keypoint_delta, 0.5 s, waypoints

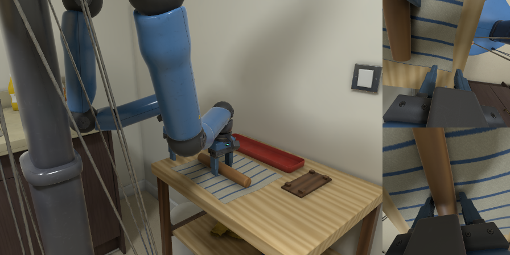R 100 541 1011, 0 100 0, 81 1 59, 56. L -62 496 1048, 0 100 0, -81 0 -58, 39. Base. Camera 559, -1 35 94, 100 2 0

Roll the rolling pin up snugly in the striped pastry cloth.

R496454482514501510486501490 L503502496 B500500500
